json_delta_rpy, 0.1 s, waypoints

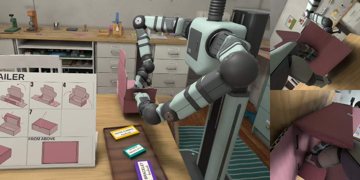R 410 -53 762, 75 11 -65, -10 99 5, 0, tips 14 29 105, 17 42 105, 4 38 102, -10 36 100. L 377 182 825, 7 -62 -78, -10 78 -62, 58, tips 13 -2 104, 18 -76 106, 3 -71 105, -10 -76 102. Base. Camera 514 985 1271, -12 -90 -41, -99 10 6

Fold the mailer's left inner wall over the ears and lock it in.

{"right": {"position": {"x": -2.2, "y": 3.6, "z": -13.1}, "rotation": {"roll": -0.6, "pitch": 0.9, "yaw": 1.1}, "thumb": {"thumb_x": 3.9, "thumb_y": 34.2, "thumb_z": -18.1}, "index": {"index_x": -2.8, "index_y": -21.7, "index_z": -11.6}, "middle": {"middle_x": 0.0, "middle_y": -1.3, "middle_z": -1.7}, "ring": {"ring_x": 0.1, "ring_y": -0.2, "ring_z": -0.1}}, "left": {"position": {"x": 2.3, "y": -37.4, "z": -15.4}, "rotation": {"roll": 3.0, "pitch": 0.7, "yaw": -0.5}, "grip": 0.80, "thumb": {"thumb_x": 0.0, "thumb_y": 0.7, "thumb_z": 0.1}, "index": {"index_x": 0.0, "index_y": -0.7, "index_z": 0.0}, "middle": {"middle_x": 0.0, "middle_y": -10.5, "middle_z": 0.0}, "ring": {"ring_x": 0.0, "ring_y": -0.8, "ring_z": -0.1}}, "base": {"forward": 0.0, "left": 0.0, "turn_left": 0.1}}
